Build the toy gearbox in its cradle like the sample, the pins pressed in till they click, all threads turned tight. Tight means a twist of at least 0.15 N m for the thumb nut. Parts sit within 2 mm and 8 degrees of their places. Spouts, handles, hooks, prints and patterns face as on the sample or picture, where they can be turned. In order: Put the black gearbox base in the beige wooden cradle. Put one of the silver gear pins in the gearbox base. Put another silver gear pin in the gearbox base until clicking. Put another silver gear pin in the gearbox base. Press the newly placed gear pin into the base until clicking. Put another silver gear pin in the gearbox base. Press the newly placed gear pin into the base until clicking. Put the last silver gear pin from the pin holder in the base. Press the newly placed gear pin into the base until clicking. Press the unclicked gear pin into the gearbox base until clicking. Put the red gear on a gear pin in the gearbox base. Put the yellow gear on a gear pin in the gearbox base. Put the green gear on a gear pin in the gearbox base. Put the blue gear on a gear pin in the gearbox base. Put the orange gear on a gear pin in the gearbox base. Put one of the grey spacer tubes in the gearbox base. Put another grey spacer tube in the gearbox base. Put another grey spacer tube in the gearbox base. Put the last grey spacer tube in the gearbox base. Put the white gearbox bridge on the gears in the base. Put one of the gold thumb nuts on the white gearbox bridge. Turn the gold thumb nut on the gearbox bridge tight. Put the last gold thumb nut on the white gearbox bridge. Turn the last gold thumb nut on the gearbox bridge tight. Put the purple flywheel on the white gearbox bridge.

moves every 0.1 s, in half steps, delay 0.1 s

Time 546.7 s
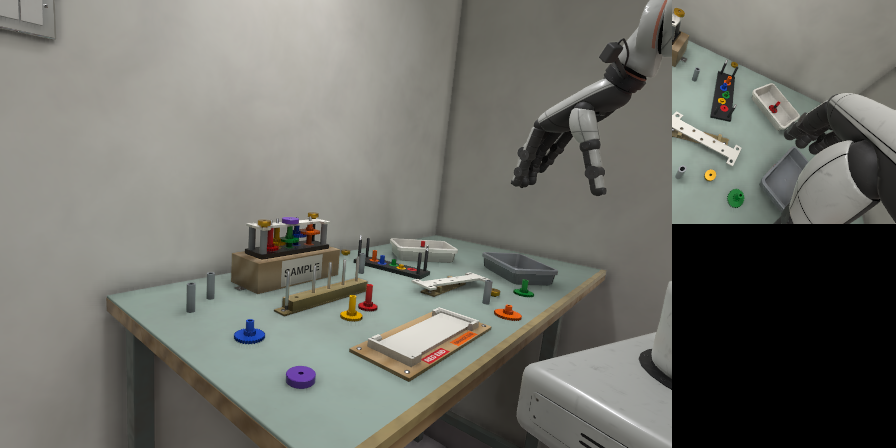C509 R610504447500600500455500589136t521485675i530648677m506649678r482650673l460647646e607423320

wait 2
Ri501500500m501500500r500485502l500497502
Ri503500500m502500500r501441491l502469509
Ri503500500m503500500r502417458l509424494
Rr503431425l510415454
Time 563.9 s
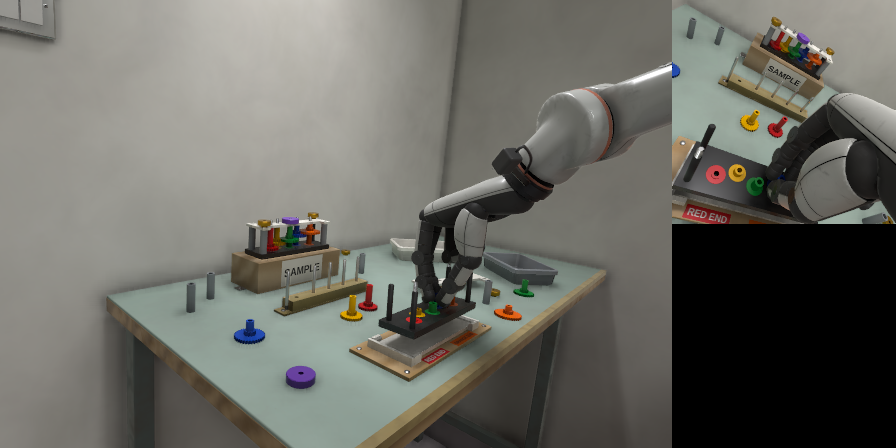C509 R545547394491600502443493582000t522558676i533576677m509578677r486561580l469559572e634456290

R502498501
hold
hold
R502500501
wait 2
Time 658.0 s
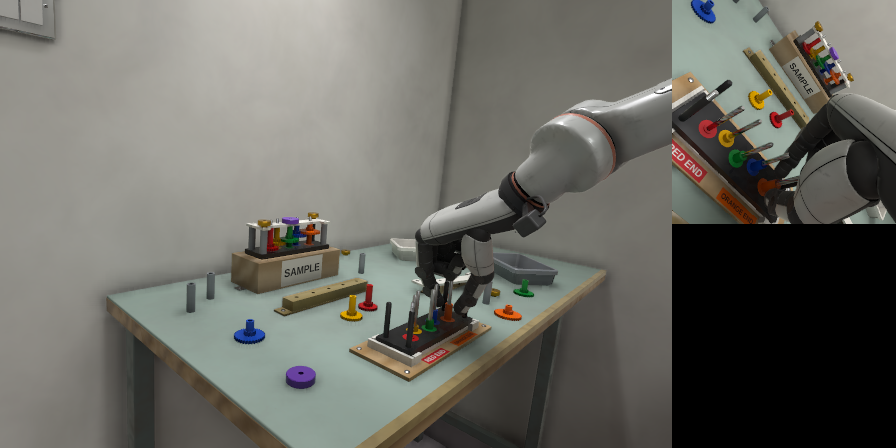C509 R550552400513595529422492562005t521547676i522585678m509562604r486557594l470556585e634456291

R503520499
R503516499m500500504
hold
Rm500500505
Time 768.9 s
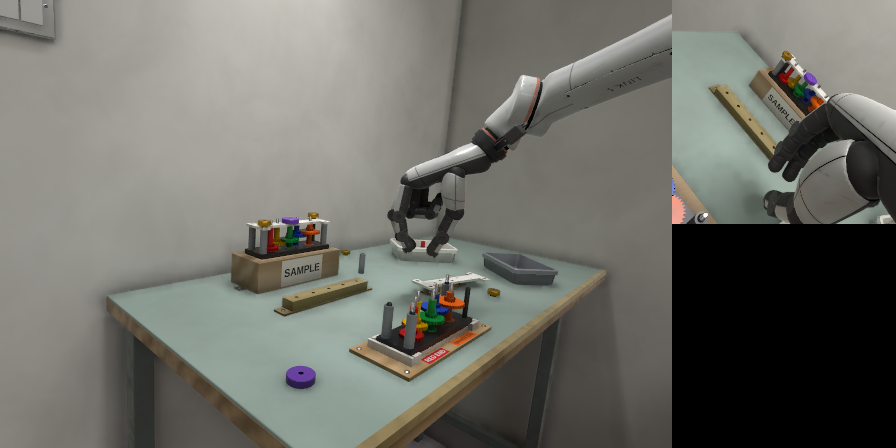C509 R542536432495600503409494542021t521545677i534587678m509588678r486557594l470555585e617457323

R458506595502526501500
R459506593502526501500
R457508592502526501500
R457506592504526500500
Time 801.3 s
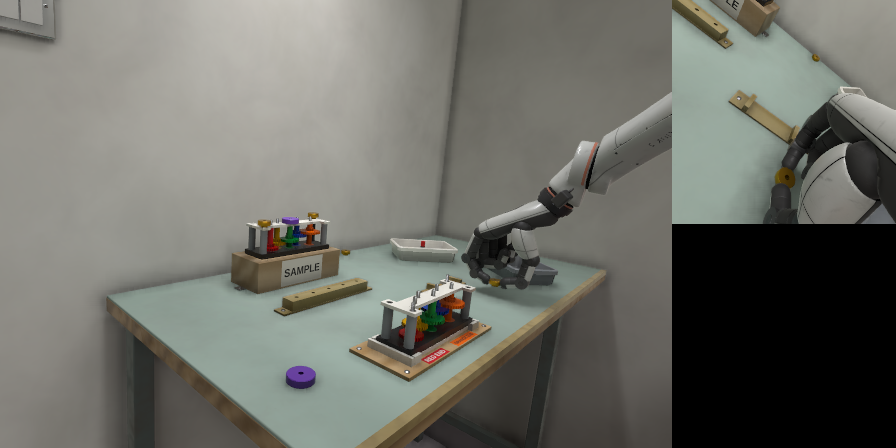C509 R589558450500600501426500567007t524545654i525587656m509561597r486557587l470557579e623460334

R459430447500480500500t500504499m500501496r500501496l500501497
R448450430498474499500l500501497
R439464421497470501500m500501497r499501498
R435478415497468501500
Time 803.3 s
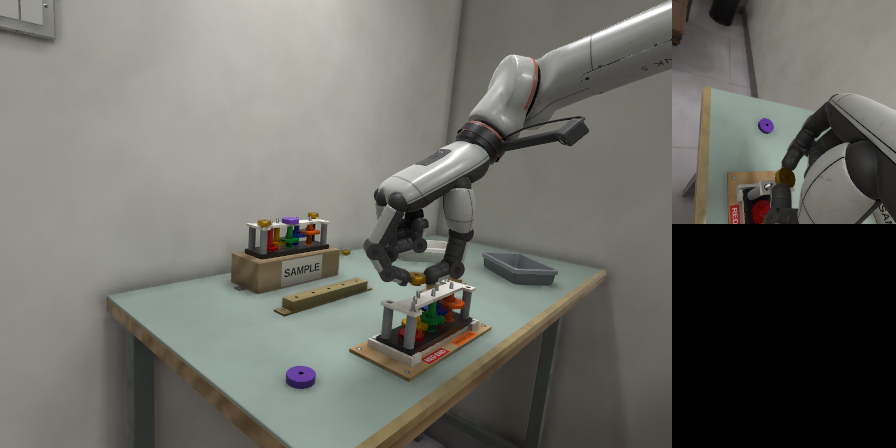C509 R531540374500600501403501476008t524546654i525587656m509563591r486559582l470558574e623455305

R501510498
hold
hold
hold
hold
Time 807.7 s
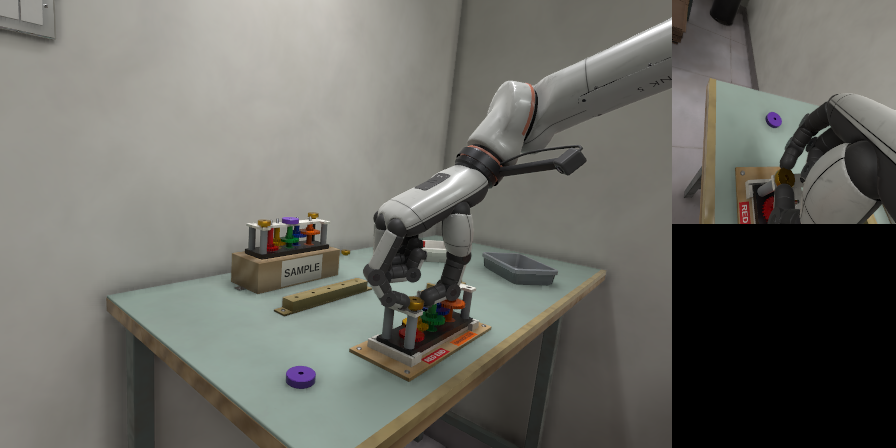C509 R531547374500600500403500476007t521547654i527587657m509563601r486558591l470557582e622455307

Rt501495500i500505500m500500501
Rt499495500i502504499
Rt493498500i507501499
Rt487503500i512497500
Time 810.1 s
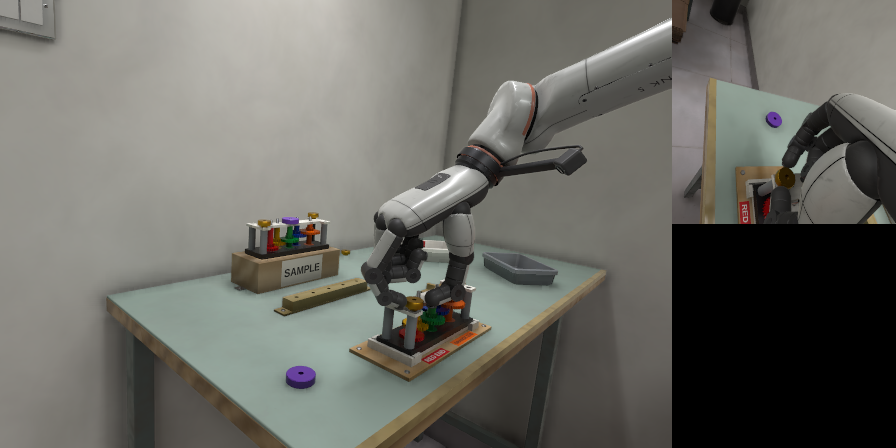C509 R531547374500600500403500476014t523542654i527591656m509563602r486558591l470557582e622455307

Rt487507500i512493500
Rt494507500i505493500
Rt501507499i499493499
Rt505507499i496493498
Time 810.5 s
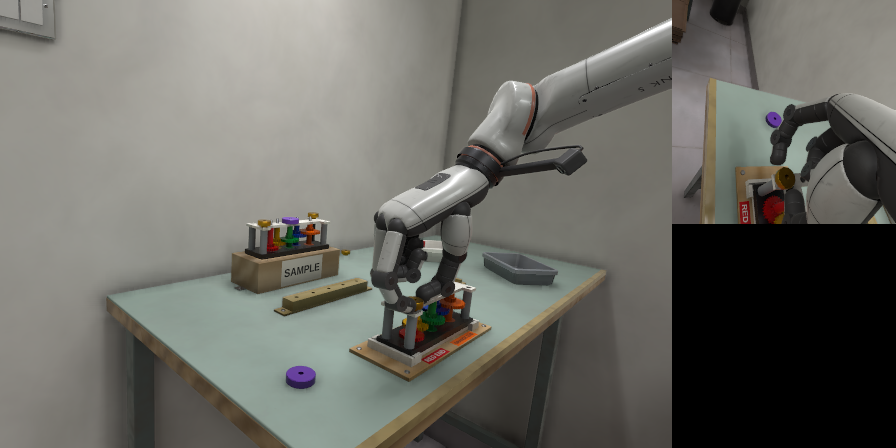C509 R531547374500600500403500476004t507549654i542584656m509563602r486558591l470557582e622455307

Rt506505499i496495498
Ri496497499
Rt505502499i496498499
Rt506501499i495499499
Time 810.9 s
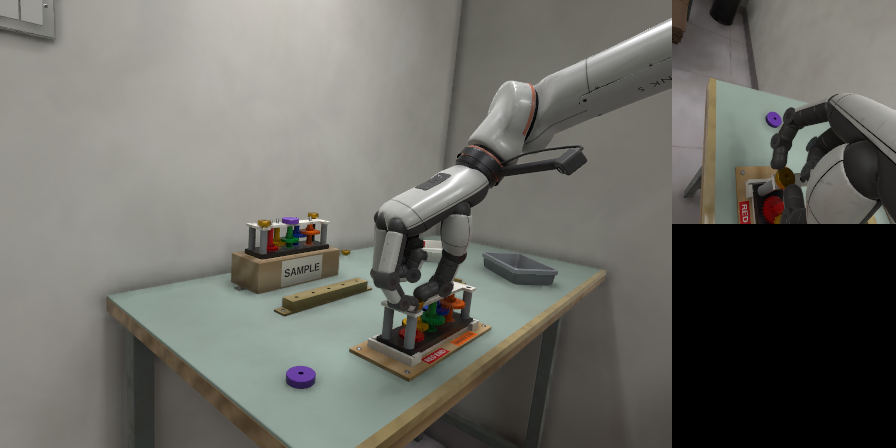C509 R531546374500600500403500476000t510552654i539581656m509563602r486558591l470557582e622455307

Rt508501499i494499498
Rt509501499i493499498
Rt510502498i494498498
Rt509503498i494497498
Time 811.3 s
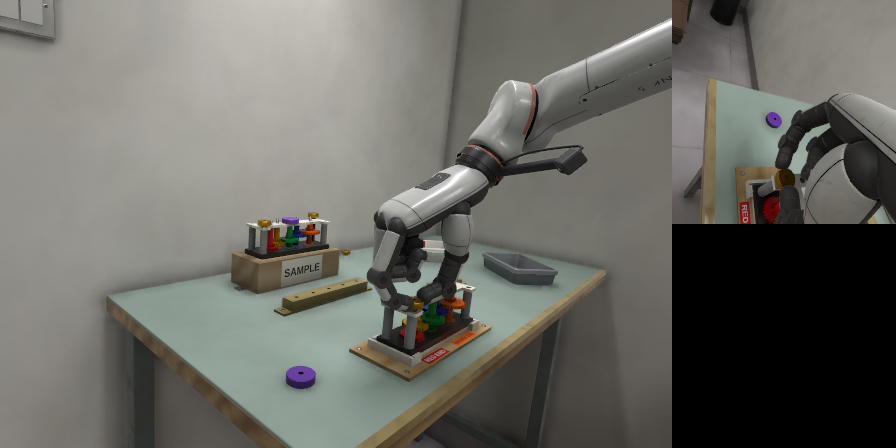C509 R531546374500600500403500476004t515548655i532585657m509563602r486558591l470557582e622455306

Rt508504498
Rt504499499i497500499
Rt502497499i499502499
Rt500495500i499504499
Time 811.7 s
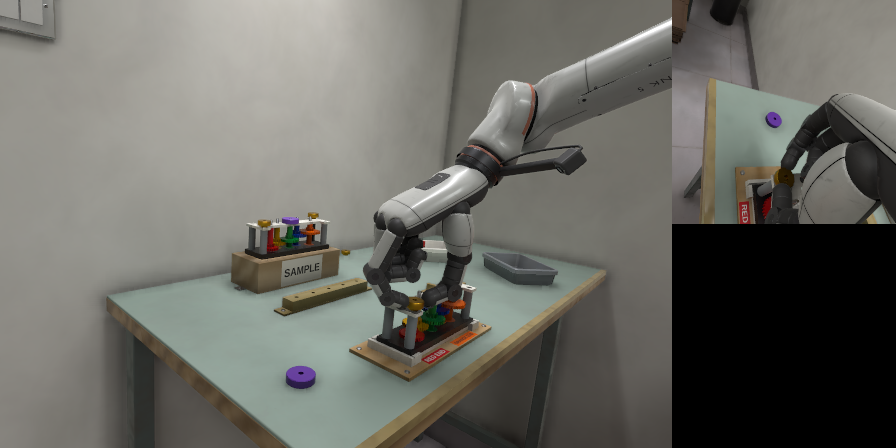C509 R531546374500600500403500476008t523546654i526587657m509563602r486558591l470557582e622455307

Rt497497500i502503499
Rt491499500i508501500
Rt486504500i513496500
Rt486507500i514493500
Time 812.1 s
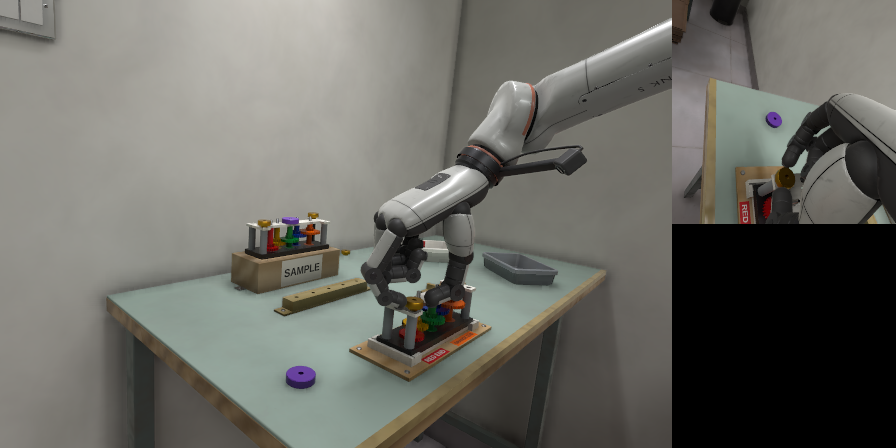C509 R531547374500600500403500476014t520542654i528591656m509563602r486558591l470557582e622455307

Rt492507500i508493500
Rt499507500i502494500
Rt504507499i497493499
Rt505507499i495494498
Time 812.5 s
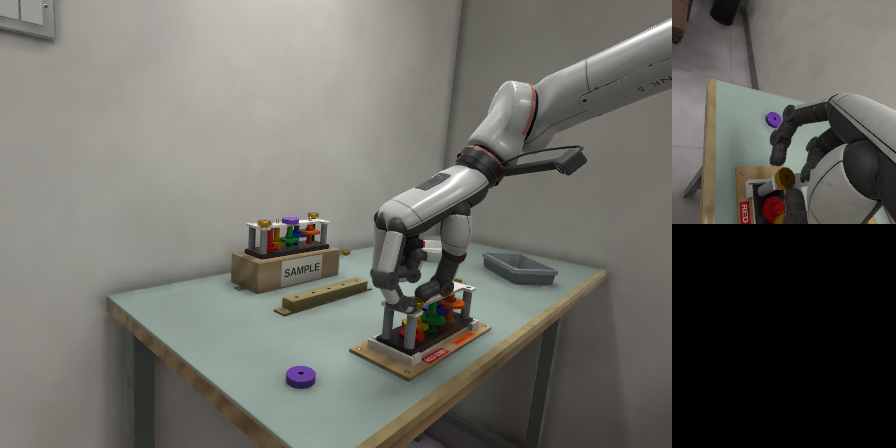C509 R531547374500600500403500476002t507550654i541583656m509563602r486558591l470557582e622455307

Rt505504499
Rt505502499i496498499
Rt506501499i496499499
R500500500t507501498i495499498
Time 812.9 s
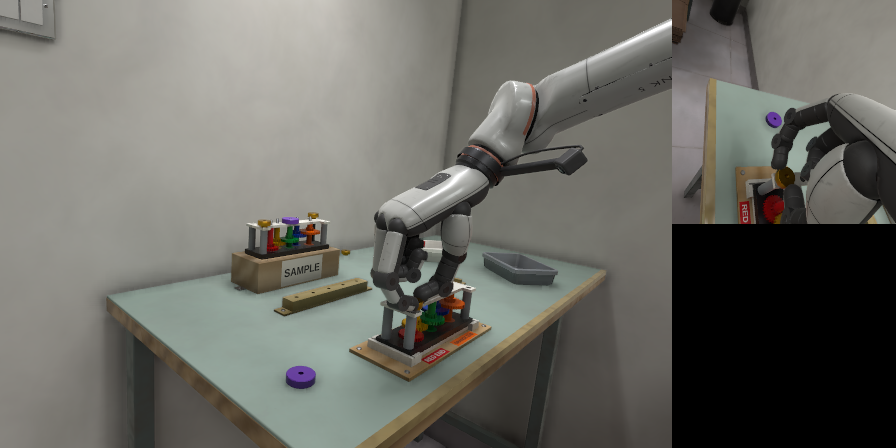C509 R531546374500600500403500476000t510552654i538581656m509563602r486558591l470557582e622455306

Rt508501498i494499498
Rt509502498i493499498
Rt509502499i494498498
Rt508503499i495497498
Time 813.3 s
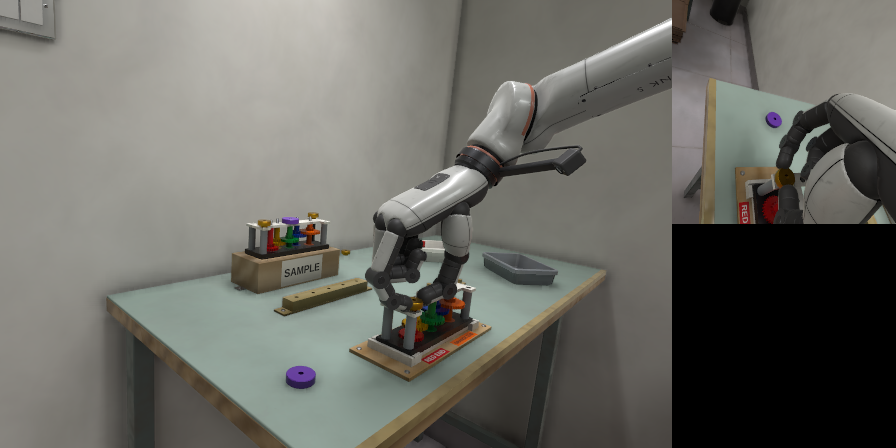C509 R531547374500600500403500476005t517548654i531585657m509563602r486558591l470557582e622455307

Rt506504498i497496498
Rt503498500i498502500
Rt501495500i499505500
Rt500495500i501504500
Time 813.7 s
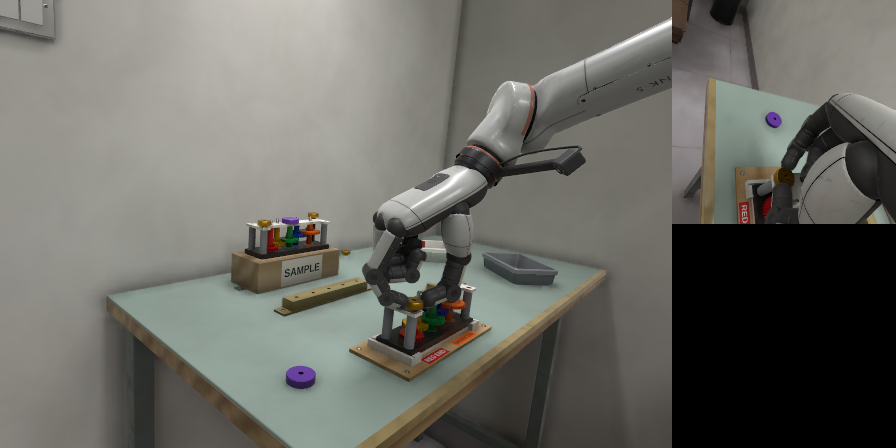C509 R531547374500600500403500476007t523547654i525587657m509563602r486558591l470557582e622455307

Rt494497500i506502500
Rt488502500i511498500
Rt485506500i514494500
Rt488508500i510493500
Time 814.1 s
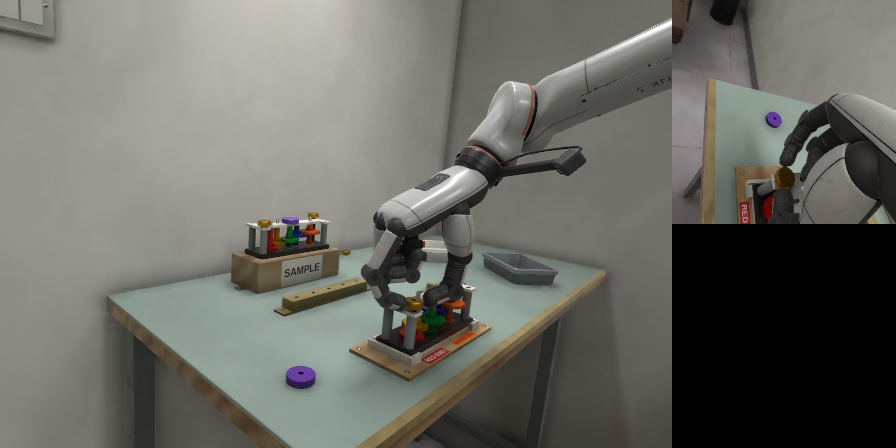C509 R531547374500600500403500476013t517543654i532591657m509563602r486558591l470557582e622455307

Rt495507500i504493499
Rt502507499i498493498
Rt505507499i495493498
Rt505504499
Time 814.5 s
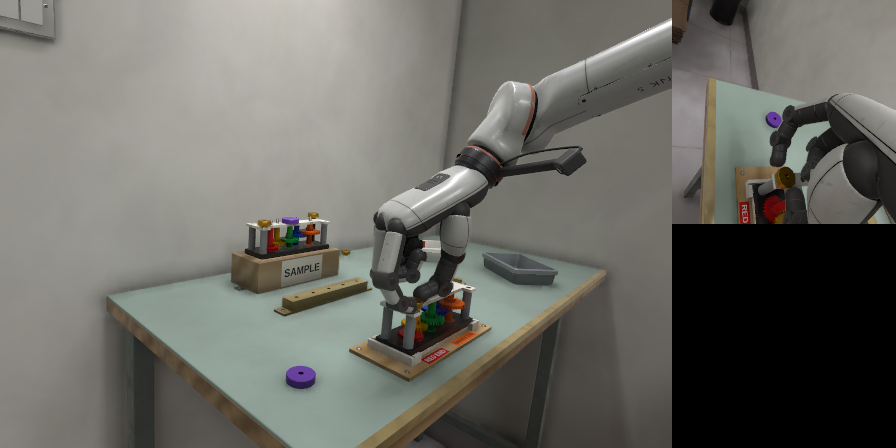C509 R531547374500600500403500476000t507552654i541582656m509563602r486558591l470557582e622455307

Rt505502499i497498499
Rt506501499i497498499
Rt507501499i496499499
Rt508501498i494499498
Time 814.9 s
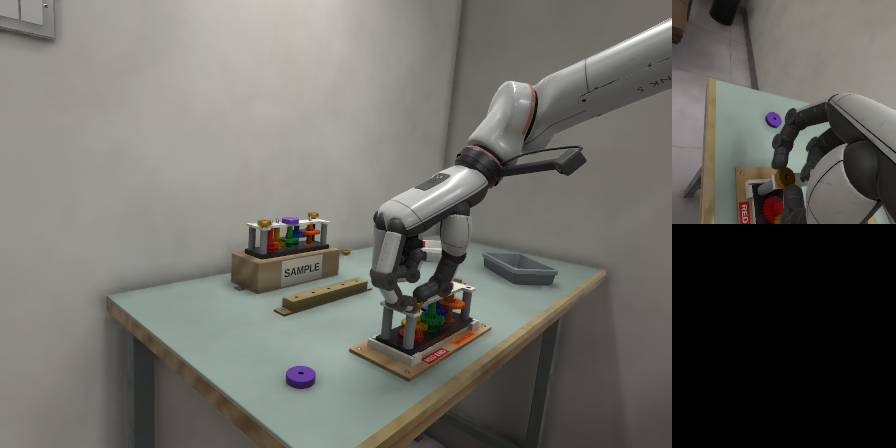C509 R531547374500600500403500476000t510552654i537581656m509563602r486558591l470557582e622455307

Rt509501498i493499498
Rt509502498i493498498
Rt509503498i494497498
Rt508504498
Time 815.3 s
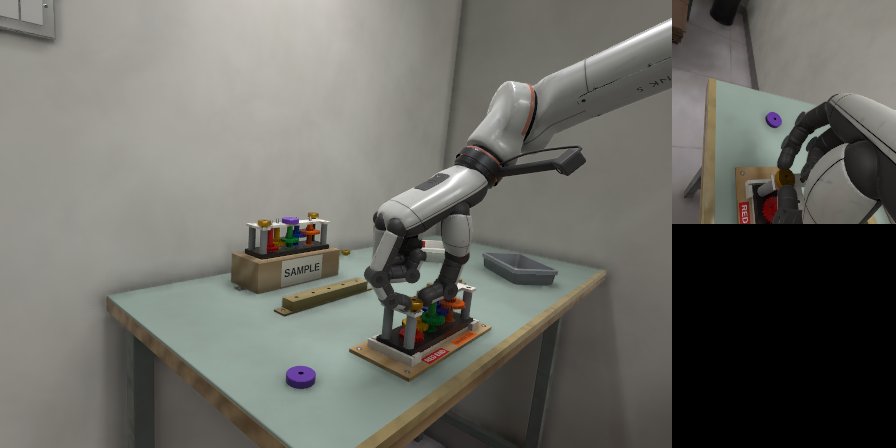C509 R531547374500600500403500476006t518547654i530586657m509563602r486558591l470557582e622455307

Rt504499500i497501500
Rt502496500i499504500
Rt501495500i500505500
Rt497496500i504503500
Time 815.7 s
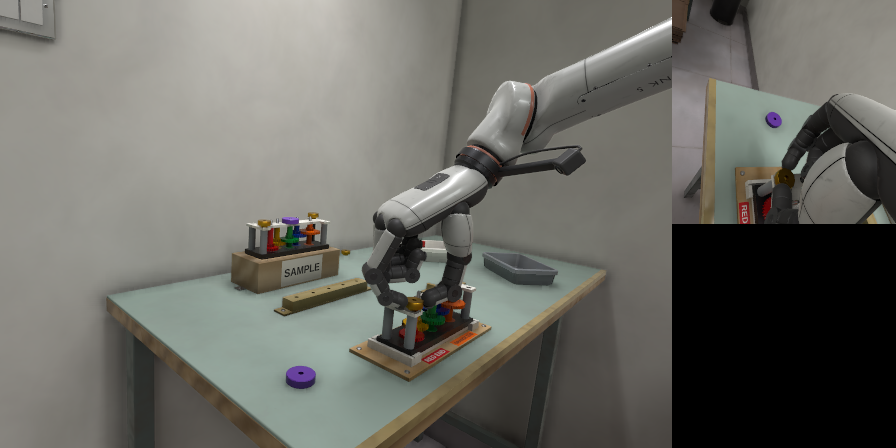C509 R531547374500600500403500476009t523545654i525589657m509563602r486558591l470557582e622455307

Rt490500500i509499500
Rt485505500i513495500
Rt486508500i513493499
Rt493507500i507493499
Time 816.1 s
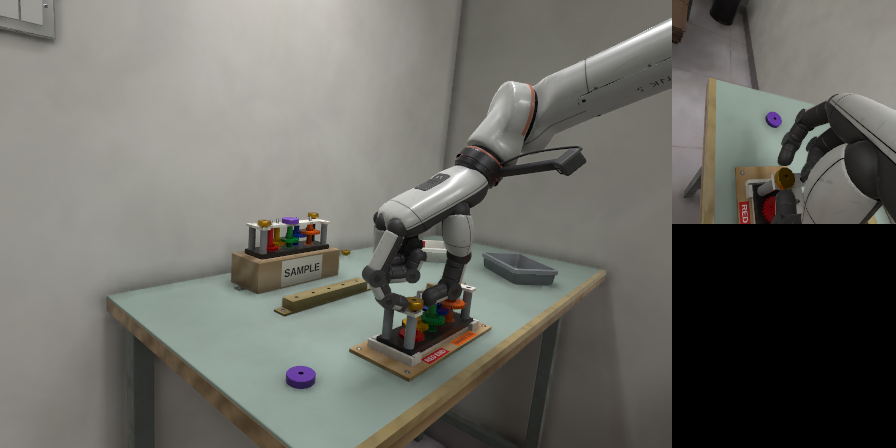C509 R531547374500600500403500476011t514543654i534589657m509563602r486558591l470557582e622455307

Rt500507500i501494499
Rt504507499i496493499
Rt505506499i495494499
Rt505503499i496497499
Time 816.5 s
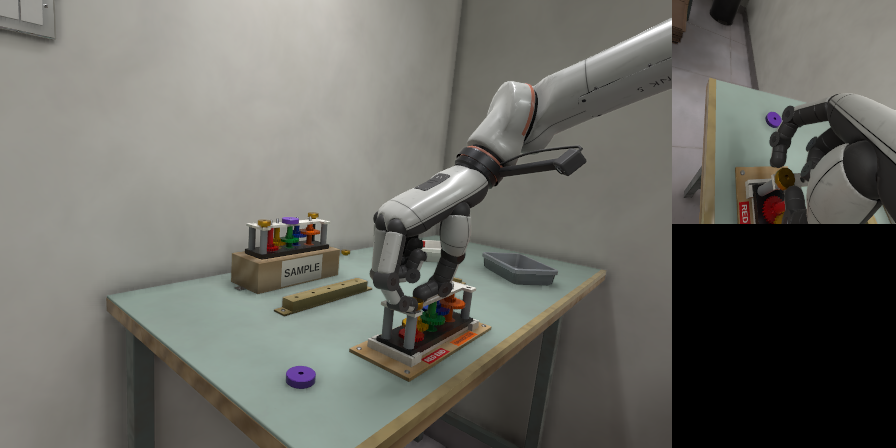C509 R531547374500600500403500476000t508552654i540581656m509563602r486558591l470557582e622455307

Rt505502499
R503500499t506501498i496499498
Rt508501498i495499498
Rt509500498i493499498
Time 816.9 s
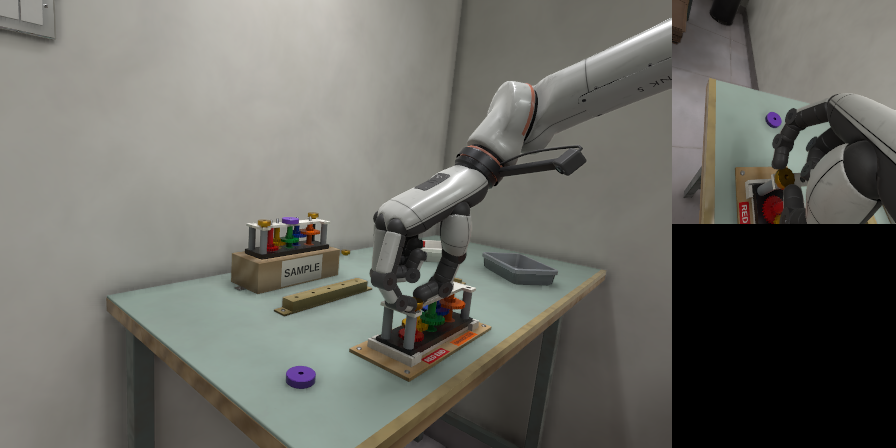C509 R531547374500600500403500476000t511552654i537582656m509563602r486558591l470557582e622455307

Rt510501499i493498498
Rt510502499i494497498
Ri495497498
Rt506504498
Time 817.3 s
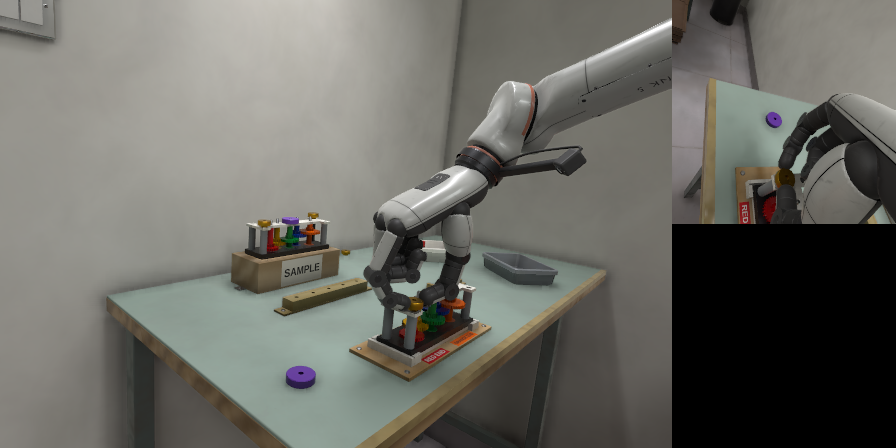C509 R531547374500600500403500476006t519547654i528587657m509563602r486558591l470557582e622455307

Rt502497500i498502500
Rt501495500i500504500
Rt499495500i502504500
Rt493498500i507501500
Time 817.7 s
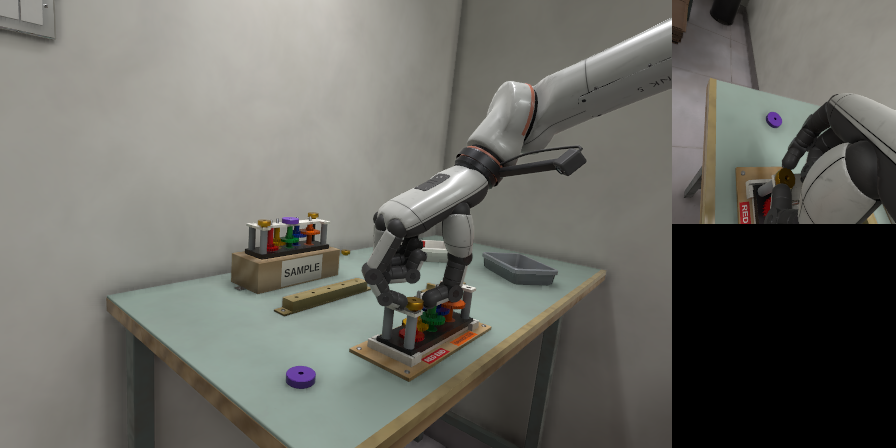C509 R531547374500600500403500476011t524544654i525589657m509563602r486558591l470557582e622455307

Rt487503500i512497500
Rt485507500i514493499
Rt490508500i509493499
Rt497507500i503494500
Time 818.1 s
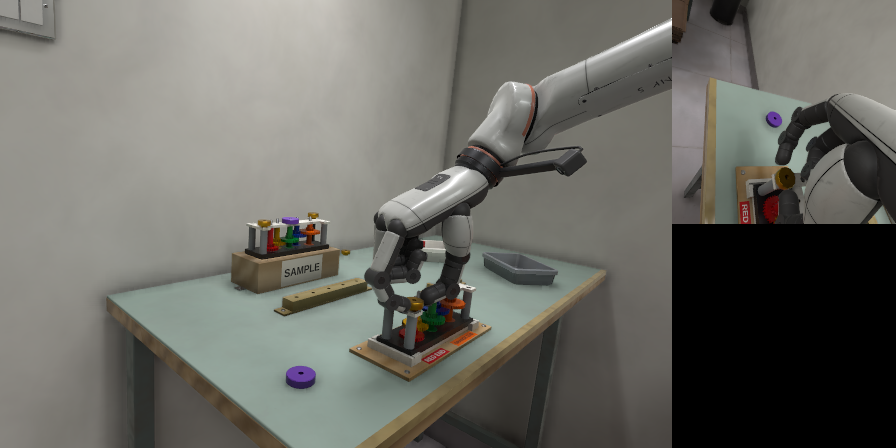C509 R531547374500600500403500476009t511545654i538588656m509563602r486558591l470557582e622455307

Rt503507499i497494499
Rt505507499i495493499
Rt505504499i496496498
Rt505502499
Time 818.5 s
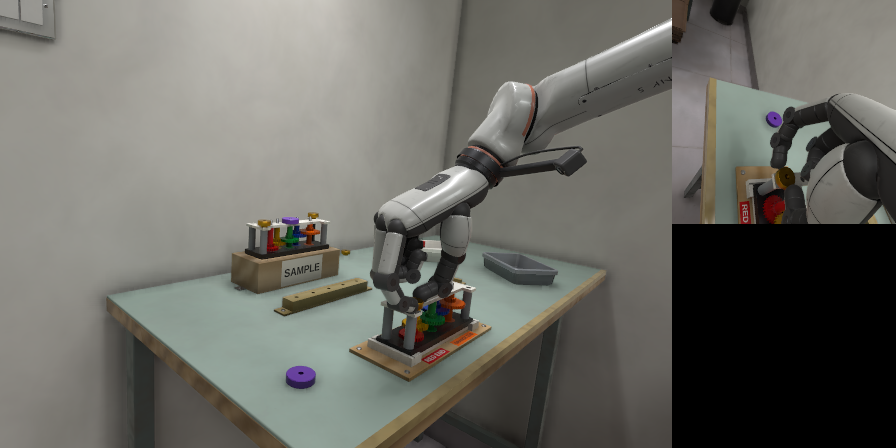C509 R531547374500600500403500476000t509553654i539581656m509563602r486558591l470557582e622455307

Rt506501499i496498498
Rt507501499i495499499
Rt509501498i494499498
Rt509501498i493498498
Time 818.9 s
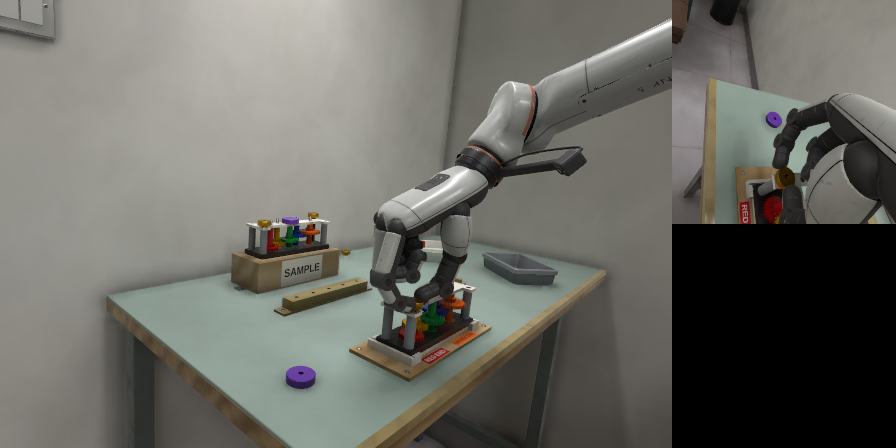C509 R531547374500600500403500476001t512550655i536583657m509563602r486558591l470557582e622455307

Rt509502498i493497498
Rt508503499i494497498
Rt507504499
Rt504499500i498501499
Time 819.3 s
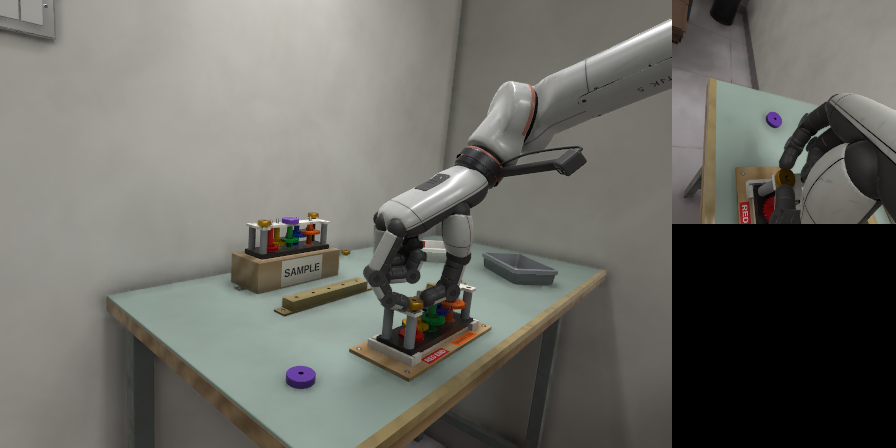C509 R531547374500600500403500476007t520546654i527587657m509563602r486558591l470557582e622455307

Rt501496499i499504499
Rt500495499i500504499
Rt495497500i504502500
Rt489501500i510499500
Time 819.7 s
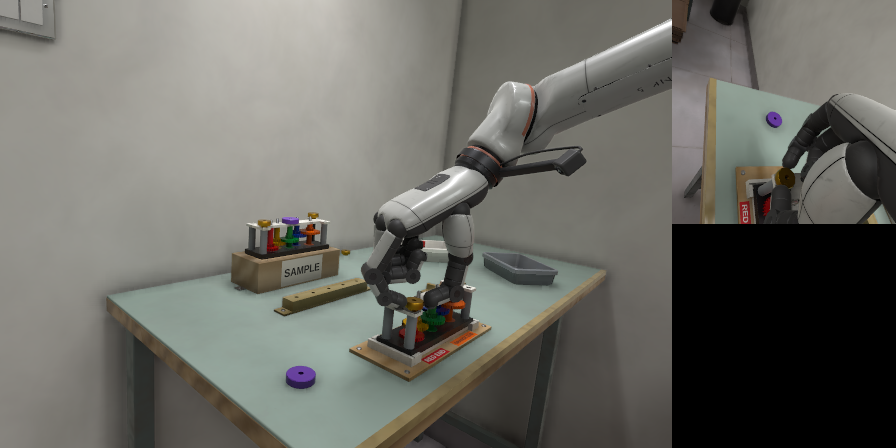C509 R531547374500600500403500476013t523543654i525591656m509563602r486558591l470557582e622455307

Rt485506500i514495500
Rt487508500i512493500
Rt494507500i505493500
Rt501507500i499493499
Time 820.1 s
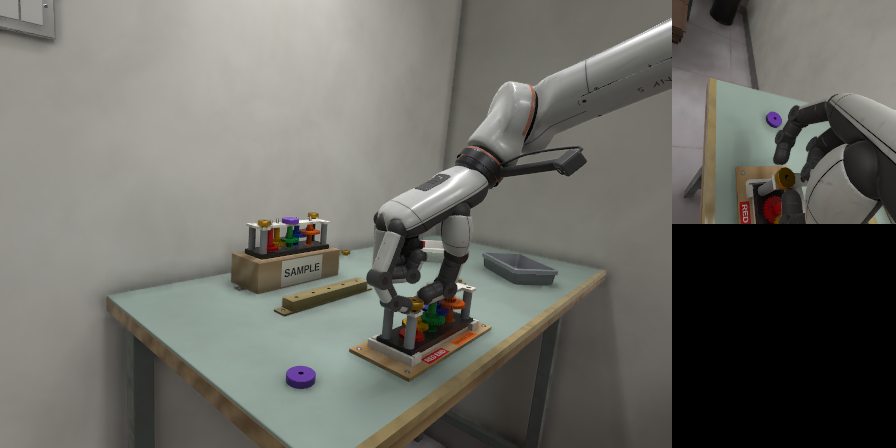C509 R531547374500600500403500476007t508547654i540587656m509563602r486558591l470557582e622455307

Rt505507499i496493498
Rt506505499
Ri497497499
Rt505502499i496498499
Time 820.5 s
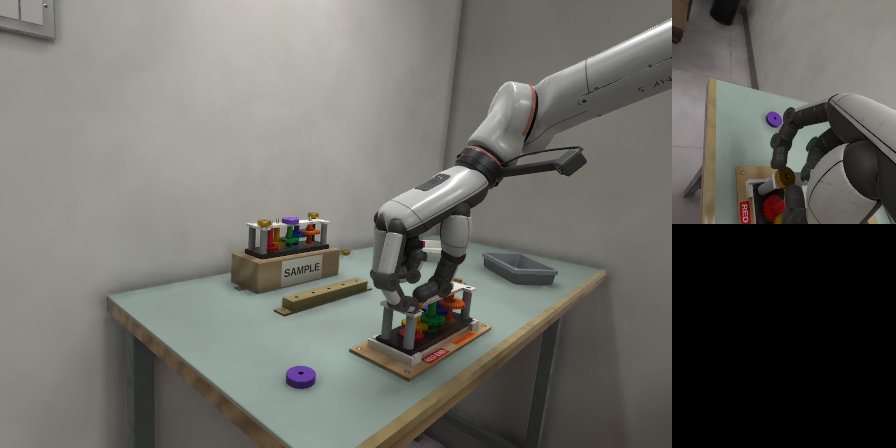C509 R531547374500600500403500476000t509553654i539580656m509563602r486558591l470557582e622455307

Rt507501499i495499499
Rt508501498i494499498
Rt510501498i494499498
Rt509502498i493498498
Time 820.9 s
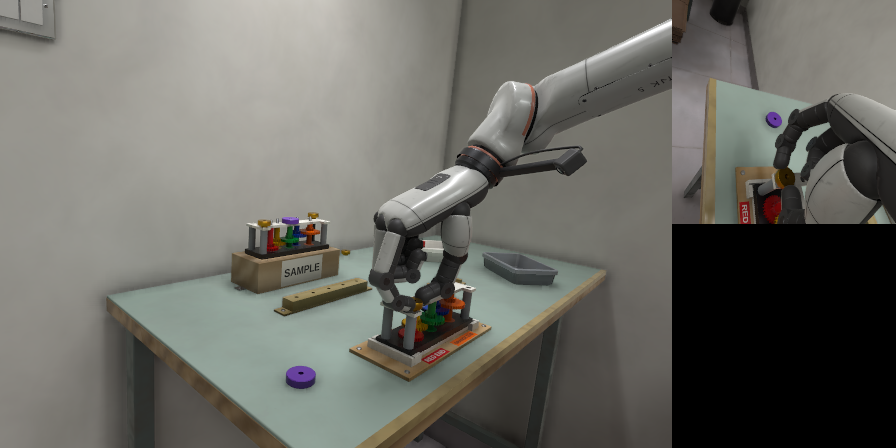C509 R531547374500600500403500476002t513550655i535584657m509563602r486558591l470557582e622455307

Rt509503498i494497498
Rt507504498i495496498
Rt504499500i497501500
Rt502497500i499503500
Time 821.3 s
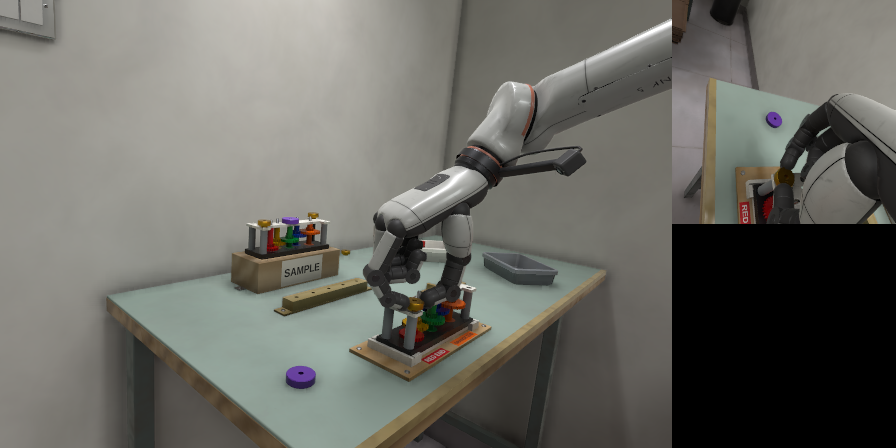C509 R531547374500600500403500476007t522547654i526587656m509563602r486558591l470557582e622455307

Rt501495500i500505500
Rt498496500i503503500
Rt491499500i508500500
Rt486504500i513496500
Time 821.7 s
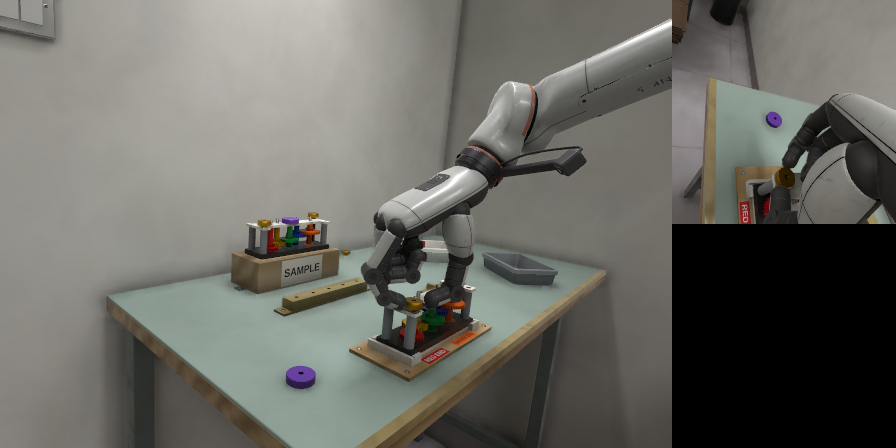C509 R531547374500600500403500476013t524542654i526591657m509563602r486558591l470557582e622455307

Rt485507500i513493500
Rt491507499i508493499
Rt498507499i501494499
Rt504507499i497494498
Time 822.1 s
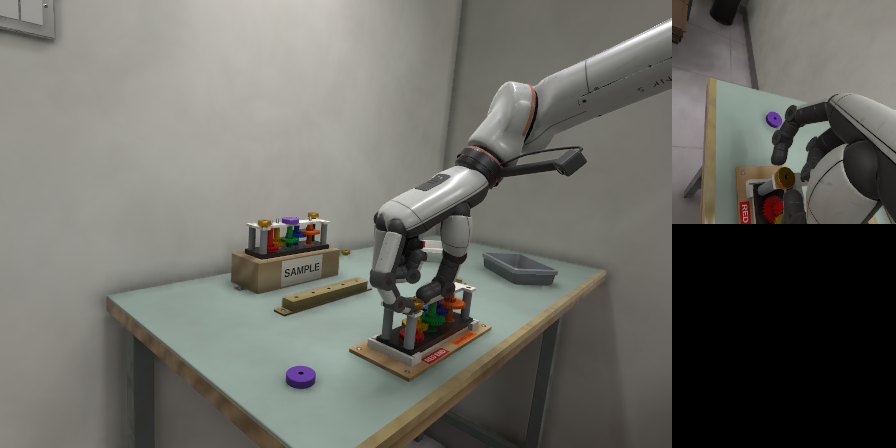C509 R531547374500600500403500476004t507548654i541585657m509563602r486558591l470557582e622455307

Rt505507499i495494498
Rt505503500
Rt505502499i497498499
Rt506501499i496499499
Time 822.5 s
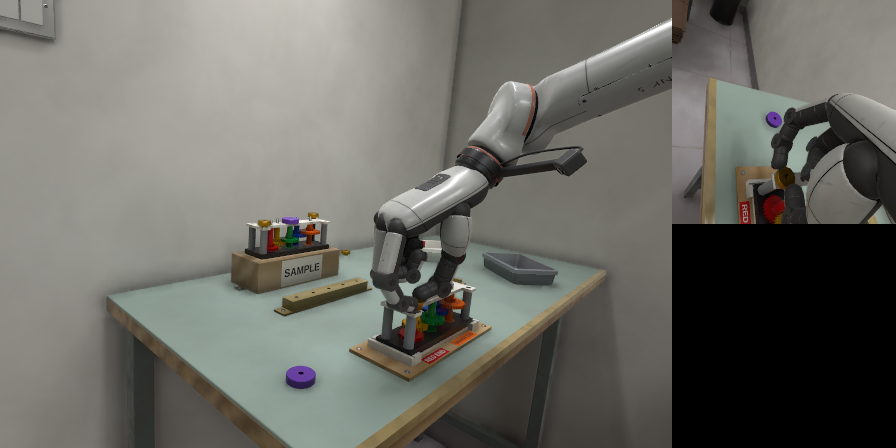C509 R531547374500600500403500476000t509553654i538581656m509563602r486558591l470557582e622455307

Rt507500499i495499499
Rt509500499i494499498
Rt510501499i494499498
Rt510502498i494498498
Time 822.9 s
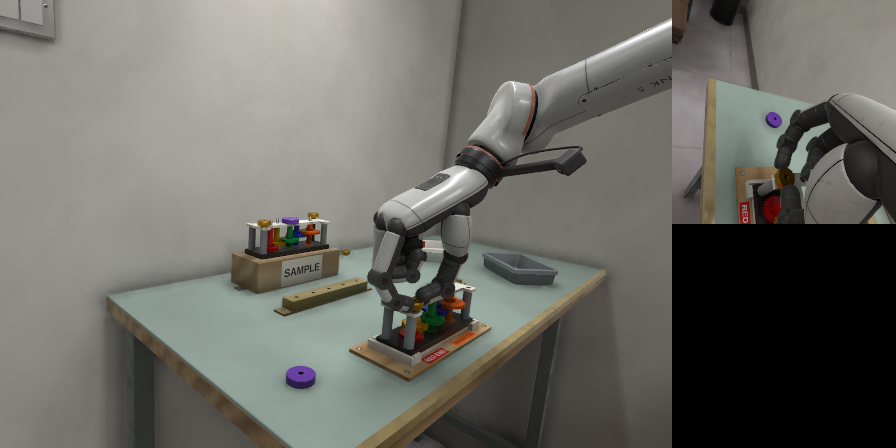C509 R531547374500600500403500476003t514550654i534584657m509563602r486558591l470557582e622455307

Rt508503498i494497498
Rt506503498
Rt502497500i498501500
Rt501495500i500504500
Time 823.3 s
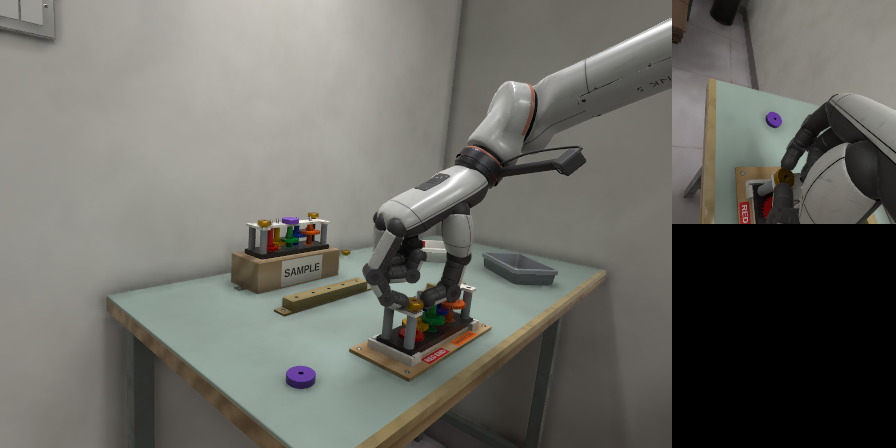C509 R531547374500600500403500476007t523547654i525587656m509563602r486558591l470557582e622455307

Rt499495500
Rt494497500i505502499
Rt488502500i511498499
Rt485506500i514494500
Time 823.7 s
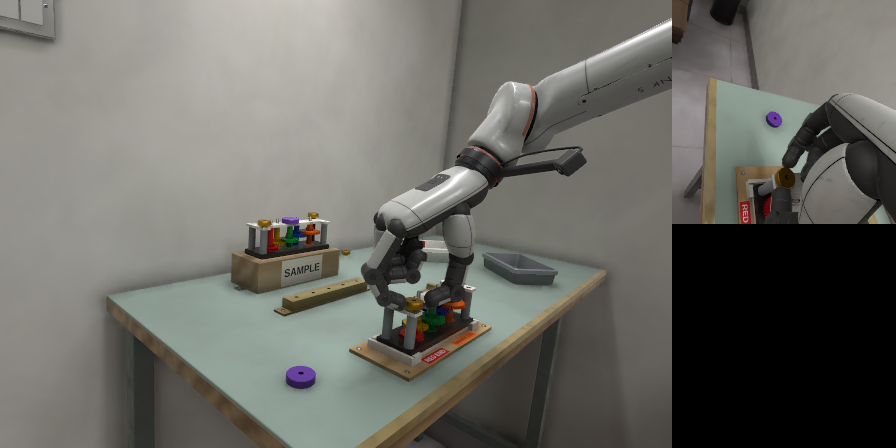C509 R531547374500600500403500476014t522542654i527591656m509563602r486558591l470557582e622455307

Rt489508500i511493500
Rt496507500i505494500
Rt502507500i498494499
Rt505507499i495493499
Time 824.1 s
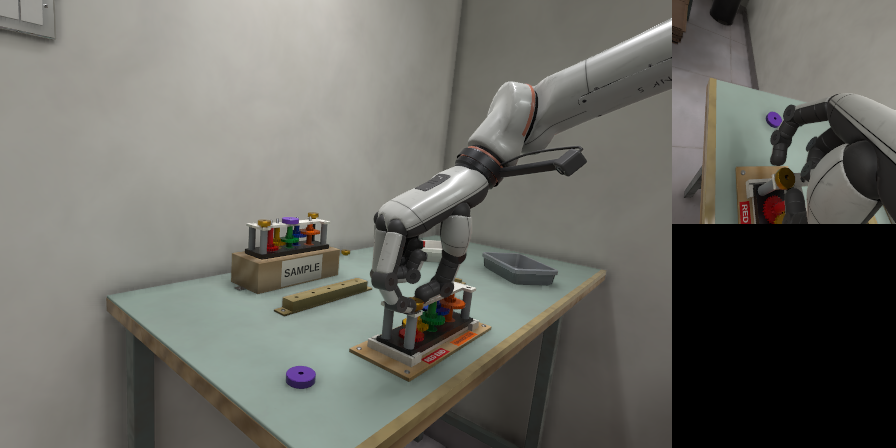C509 R531547374500600500403500476002t507550654i542584656m509563602r486558591l470557582e622455307

Rt505504499i496495499
Rt505503499i497497499
Rt506502499i497498498
Rt507501499i495499498
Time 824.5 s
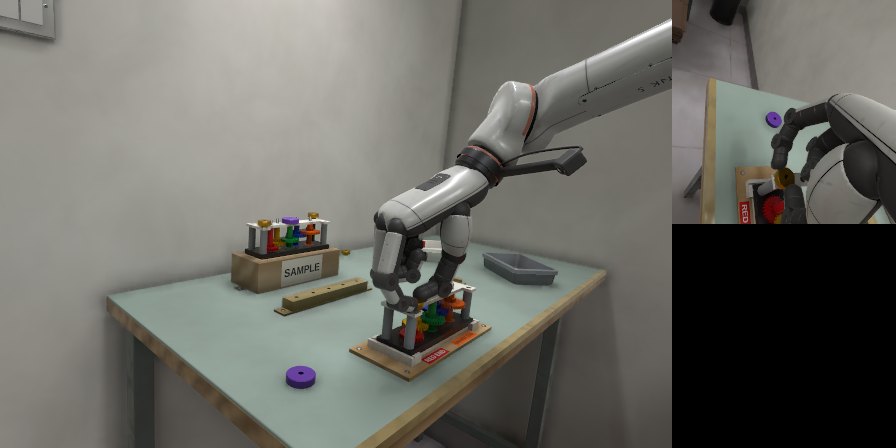C509 R531547374500600500403500476000t510553654i538581656m509563602r486558591l470557582e622455307

Rt508500498i494500498
Rt509501498i493499498
Rt510502498i494498498
Rt509503498i494497498
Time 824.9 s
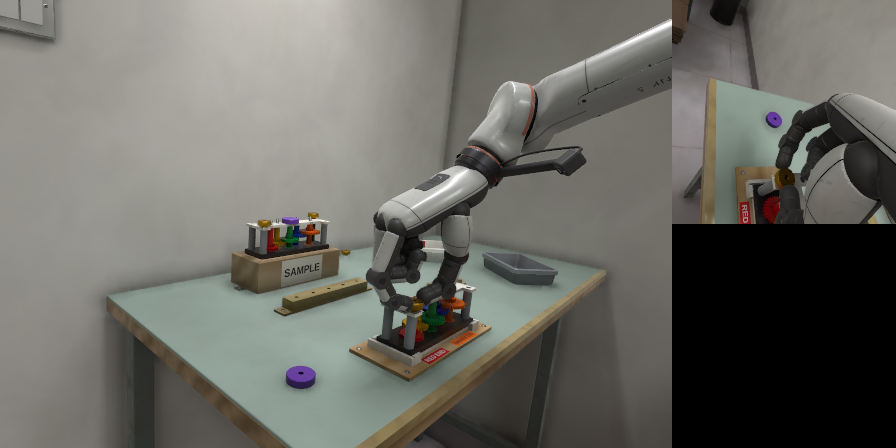C509 R531547374500600500403500476004t515549654i532585656m509563602r486558591l470557582e622455307

Rt508503498
Rt504498500i497500499
Rt501496501i499503500
Rt500495501i500504500
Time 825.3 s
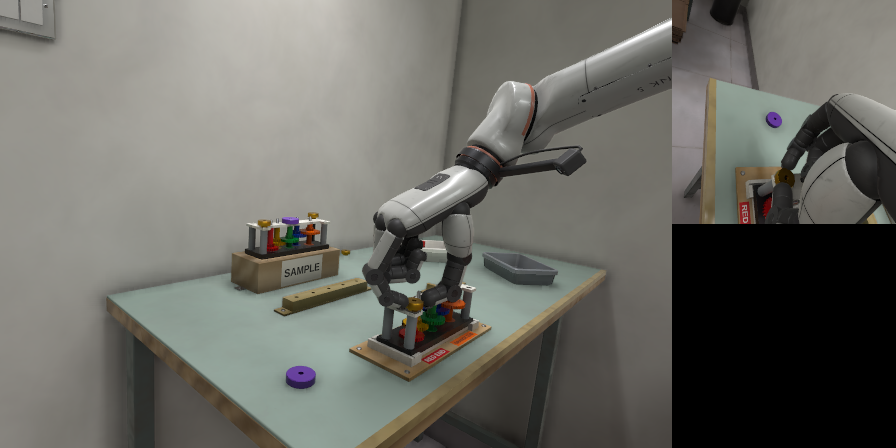C509 R531547374500600500403500476008t524547654i525588657m509563602r486558591l470557582e622455307

Rt496496500i503503500
Rt490500500i509499500
Rt486504500i514495500
Rt486507500i513493500
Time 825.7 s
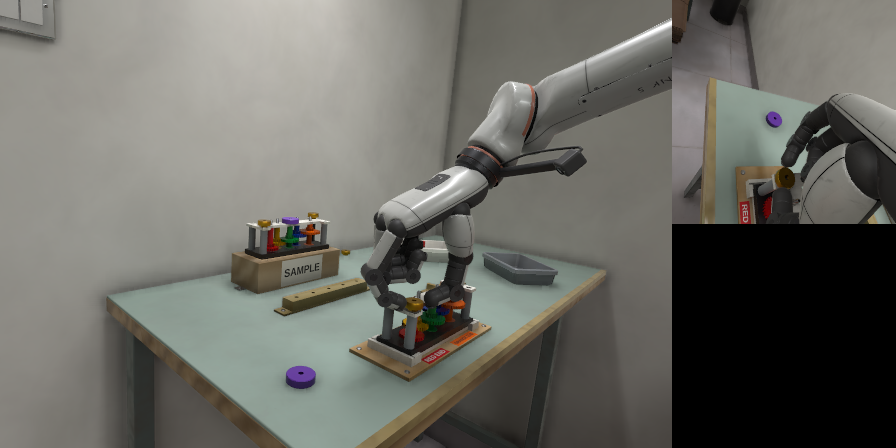C509 R531547374500600500403500476014t519542654i529591657m509563602r486558591l470557582e622455307

Rt493507499i507493499
Rt500507499i500494499
Rt505507499i496493498
Rt505507499i495494498
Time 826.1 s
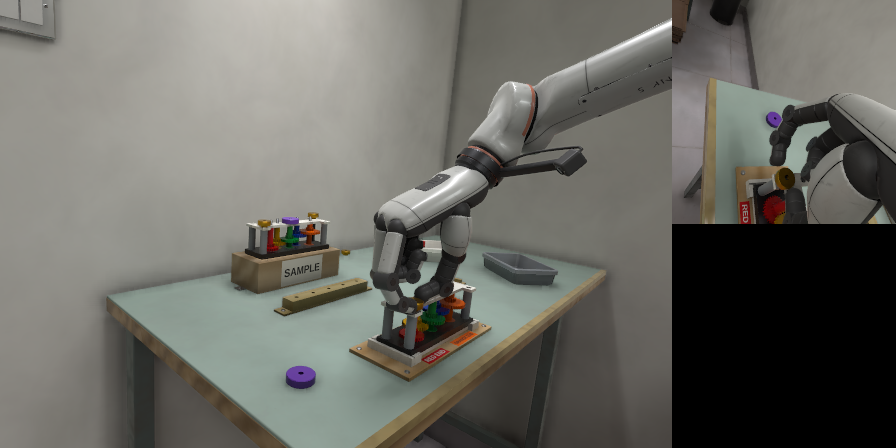C509 R531547374500600500403500476001t507550654i541583656m509563602r486558591l470557582e622455307

Rt505504500i497497499
Rt505502499i496498499
Rt507501499i496499499
Rt508501498i495499498
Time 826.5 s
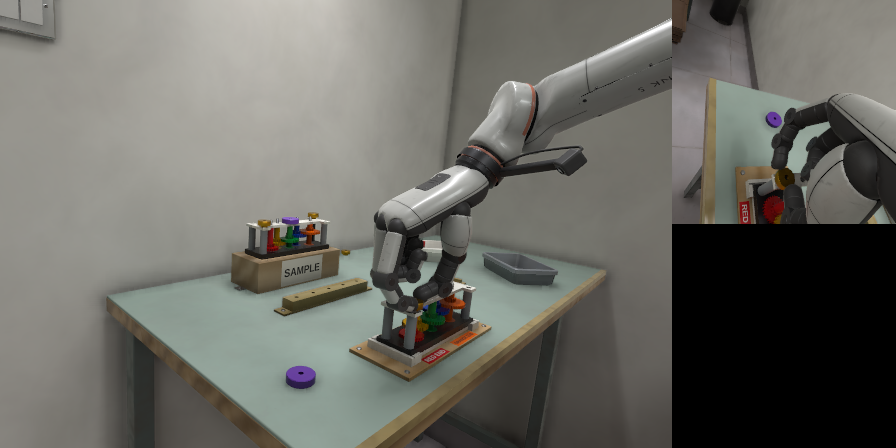C509 R531547374500600500403500476000t510552654i538581656m509563602r486558591l470557582e622455307

Rt509501498i494499498
Rt509502498i493498498
Rt509502499i493497498
Rt508503499i495496498
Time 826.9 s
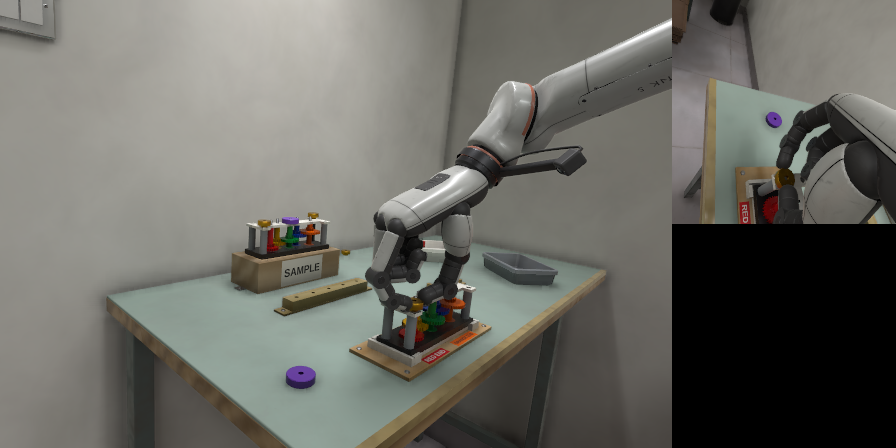C509 R531547374500600500403500476005t517548654i531586657m509563602r486558591l470557582e622455307

hold
Rt502498500i499502499
Rt501495500i500505500
Rt499495500i502504500
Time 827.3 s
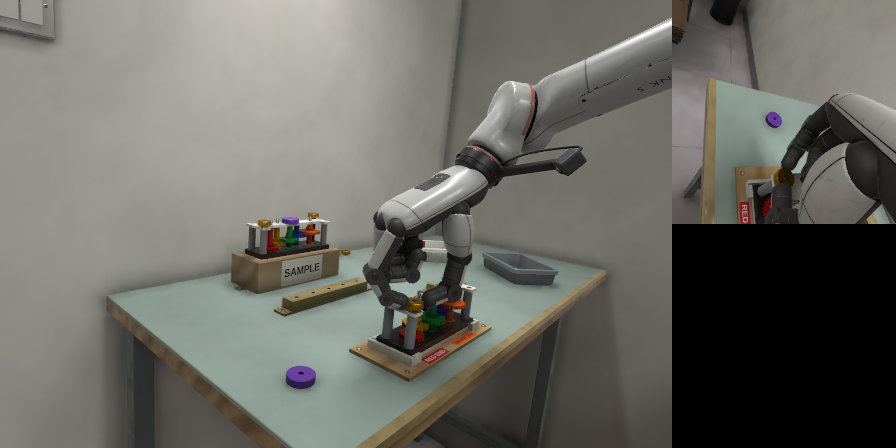C509 R531547374500600500403500476008t523546654i525588657m509563602r486558591l470557582e622455307

Rt493498500i507501500
Rt487503500i512497500
Rt485507500i513494500
Rt490508500i509493500
